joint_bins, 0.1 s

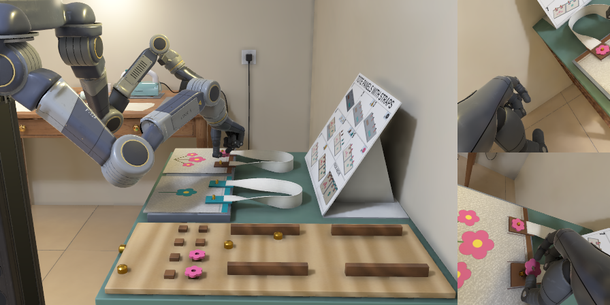R joints -5 50 -52 75 41 -70 -3, 489 147 46, 0 0 -100, 49 87 1, 15, tips 17 26 107, 17 67 108, 6 44 65, -10 42 58, -21 41 53. L joints 87 38 -41 112 51 -102 -17, 374 440 127, 0 0 -100, -100 0 0, 30, tips 16 -16 107, 16 -78 108, 6 -44 74, -10 -40 66, -21 -39 60. Torso joints 531. Base. Camera 571 -1152 473, -5 95 -30, 100 5 -1

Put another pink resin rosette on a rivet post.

130 124 127 132 127 128 127 31 128 128 128 128 128 128 128 128 128 128 128 128 128 128 128 128 128 128 128 128 128 128 80 128 128 128 128 128 128 128 128 128 128 128 128 128 128 128 128 128 128 128
